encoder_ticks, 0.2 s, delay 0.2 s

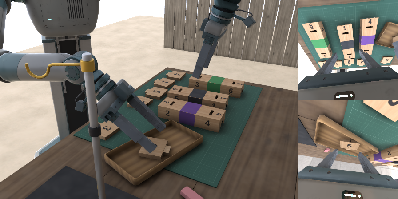R joints 66 8 -68 67 -119 46 0, 813 146 873, 45 61 -65, -80 60 1, 86. L joints 111 51 -122 84 120 -82 70, 613 383 957, -19 -18 -97, 71 -71 0, 92. Torso joints 673. Camera 1365 -67 1278, -84 30 -45, 34 94 0
2798,2135,1271,2810,695,2574,2047,86,3315,2625,661,3002,3408,1118,2846,92,673

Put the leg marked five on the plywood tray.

2853,2163,1290,2886,711,2650,2099,86,3315,2625,661,3001,3408,1118,2845,92,673
